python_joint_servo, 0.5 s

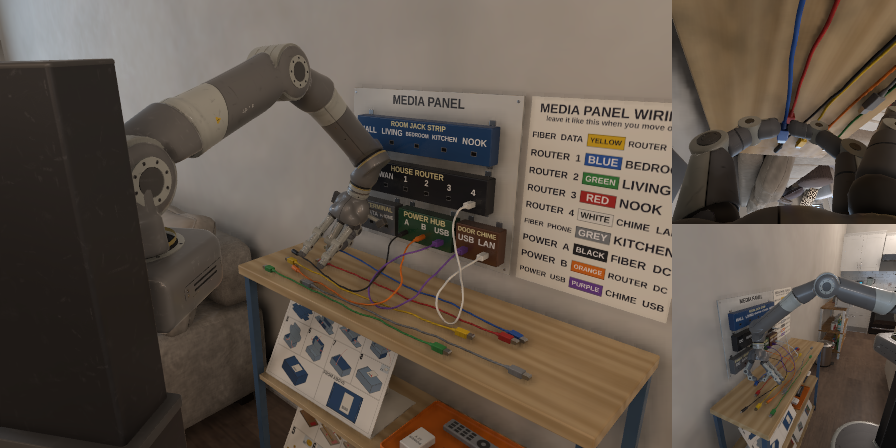R joints 18 66 -4 65 -133 -66 2, 731 -145 48, 6 34 -94, -94 35 6, 8, tips 0 -17 158, 30 127 155, 0 15 160, -30 126 155. Torso joints 807. Base. Camera -561 -465 582, 92 23 -33, 23 -97 -3
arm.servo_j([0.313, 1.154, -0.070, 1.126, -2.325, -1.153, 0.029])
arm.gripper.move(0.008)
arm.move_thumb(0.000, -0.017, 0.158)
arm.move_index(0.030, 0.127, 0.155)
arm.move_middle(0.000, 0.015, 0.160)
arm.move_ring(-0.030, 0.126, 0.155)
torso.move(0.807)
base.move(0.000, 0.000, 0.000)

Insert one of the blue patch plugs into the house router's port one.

arm.servo_j([0.321, 0.928, -0.101, 1.378, -2.298, -1.051, 0.116])
arm.gripper.move(0.000)
arm.move_thumb(0.000, -0.002, 0.148)
arm.move_middle(0.000, -0.009, 0.144)
arm.move_ring(-0.030, 0.126, 0.156)
torso.move(0.808)
